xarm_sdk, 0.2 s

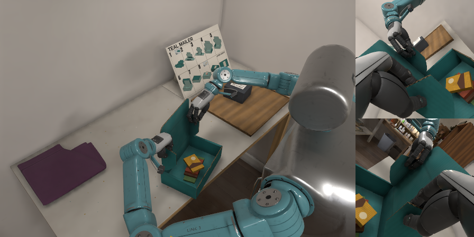R 502 -106 1008, 5 30 -95, 21 93 31, 0, tips 14 36 123, 20 48 124, 5 51 121. L 489 93 1007, 5 -30 -95, -13 94 -31, 0, tips 15 -36 123, 21 -48 123, 3 -48 123. Base. Camera 30 624 1818, 45 -59 -67, -79 -61 0
right.set_servo_cartesian([501.6, -106.5, 1007.9, 162.2, -1.0, 167.8])
right.set_gripper_position(0)
right.move_thumb(14.1, 36.1, 123.2)
right.move_index(20.4, 48.0, 123.9)
right.move_middle(4.9, 51.0, 121.3)
left.set_servo_cartesian([488.8, 93.3, 1007.4, -162.2, 0.3, -172.1])
left.set_gripper_position(0)
left.move_thumb(15.2, -35.7, 123.3)
left.move_index(21.1, -48.4, 123.4)
left.move_middle(3.4, -48.3, 122.9)
base.move(0.0, 0.0, 0.0)

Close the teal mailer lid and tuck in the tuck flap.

right.set_servo_cartesian([504.8, -100.5, 1005.9, 162.2, -1.0, 165.3])
right.move_thumb(15.2, 60.3, 113.1)
right.move_index(18.5, 22.2, 107.1)
right.move_middle(5.0, 50.2, 120.8)
left.set_servo_cartesian([504.7, 96.8, 1008.4, -161.8, 0.6, -175.6])
left.move_thumb(19.3, -65.7, 109.4)
left.move_index(19.6, -31.2, 114.2)
left.move_middle(4.5, -42.0, 119.4)
